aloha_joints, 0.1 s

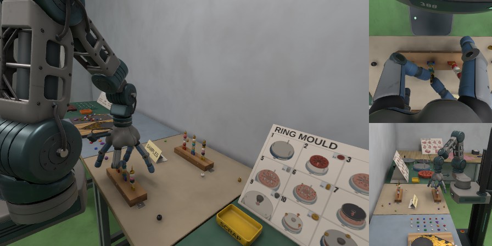R joints 85 -119 6 135 0 40 -11, 299 -13 83, 0 0 -100, 70 71 0, 6, tips 0 -12 128, 97 0 156, 0 13 127, -98 0 156. Torso joints 572. Base. Camera 79 -560 442, 64 71 -31, 76 -65 7
[1.486, -2.075, 0.096, 2.351, -0.005, 0.694, -0.197, 0.04, 0.000, -0.012, 0.128, 0.097, 0.000, 0.156, 0.000, 0.013, 0.127, -0.098, 0.000, 0.156, 0.572, 0.000, 0.000, 0.000]

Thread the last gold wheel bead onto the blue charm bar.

[1.485, -2.075, 0.081, 2.347, -0.005, 0.713, -0.196, 0.09, 0.000, -0.017, 0.128, 0.097, 0.000, 0.156, 0.000, 0.018, 0.127, -0.099, 0.000, 0.156, 0.572, 0.000, 0.000, 0.000]
